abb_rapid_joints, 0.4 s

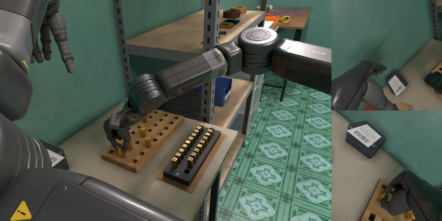R joints 104 8 -105 75 65 -59 66, 621 52 836, 0 0 -100, 98 22 0, 2, tips 15 33 124, 17 57 125, 7 44 71, -10 40 63, -21 39 56. L joints 116 27 -67 72 69 -97 40, 621 162 1132, 0 0 -100, -100 0 0, 96, tips 15 12 123, 21 -106 124, 4 -106 125, -13 -107 122, -28 -104 102. Torso joints 191. Base. Camera 139 345 1283, 60 -61 -51, -73 -68 -5
T_ROB_R: MoveAbsJ [104.5,7.8,-104.6,75.3,64.8,-59.0,66.2], vmax, fine, tool0;
T_ROB_R: g_MoveTo 1.8;
T_ROB_R: Set_thumb [15.3,33.3,123.9];
T_ROB_R: Set_index [16.6,56.7,124.7];
T_ROB_R: Set_middle [6.5,43.6,71.3];
T_ROB_R: Set_ring [-9.8,40.1,63.0];
T_ROB_R: Set_little [-20.9,39.2,56.5];
T_ROB_L: MoveAbsJ [115.8,27.0,-66.6,72.1,68.7,-97.3,40.1], vmax, fine, tool0;
T_ROB_L: g_MoveTo 96.0;
T_ROB_L: Set_thumb [15.1,12.0,123.1];
T_ROB_L: Set_index [21.1,-105.7,124.2];
T_ROB_L: Set_middle [4.0,-106.2,125.3];
T_ROB_L: Set_ring [-12.5,-106.9,121.5];
T_ROB_L: Set_little [-28.1,-104.4,102.2];
Set_torso [191.0];
Set_base [0.0,0.0,0.0];

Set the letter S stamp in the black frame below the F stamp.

T_ROB_R: MoveAbsJ [110.1,10.7,-103.1,81.6,68.4,-62.8,67.1], vmax, fine, tool0;
T_ROB_R: g_MoveTo 0.0;
T_ROB_R: Set_thumb [16.4,44.3,120.9];
T_ROB_R: Set_index [17.9,47.8,121.4];
T_ROB_R: Set_middle [6.6,43.7,66.3];
T_ROB_R: Set_ring [-9.7,40.0,58.2];
T_ROB_R: Set_little [-20.8,39.2,54.0];
T_ROB_L: MoveAbsJ [115.9,27.0,-66.6,72.1,68.7,-97.4,40.1], vmax, fine, tool0;
